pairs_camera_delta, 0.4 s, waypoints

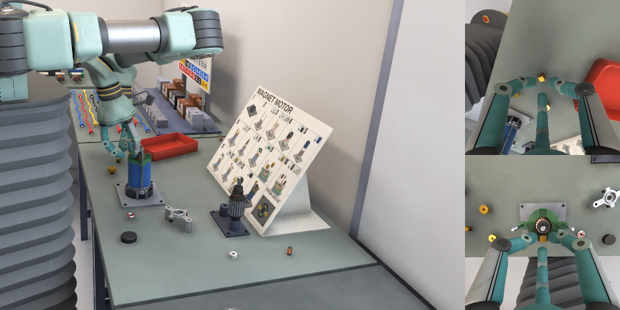R -266 -10 1225, 18 88 45, -17 47 -86, 21, tips 0 -19 147, 16 10 147, -16 9 146. L -347 -29 1470, -9 97 20, 9 -19 98, 24, tips 0 20 147, 17 -10 147, -17 -10 147. Base. Camera 1378, 8 -93 -36

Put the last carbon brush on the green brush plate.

R: position x=+24 y=-46 z=-29 rotation rx=-0.5 ry=-1.3 rz=+0.4 thumb thumb_x=+0 thumb_y=+0 thumb_z=+0 index index_x=+0 index_y=+0 index_z=+0 middle middle_x=+0 middle_y=+0 middle_z=+0 | L: position x=-2 y=+27 z=+10 rotation rx=+0.2 ry=+1.3 rz=+0.8 index index_x=+0 index_y=+0 index_z=+0 middle middle_x=+0 middle_y=+0 middle_z=+0 | base forward=+0 left=+0 turn_left=+0.0
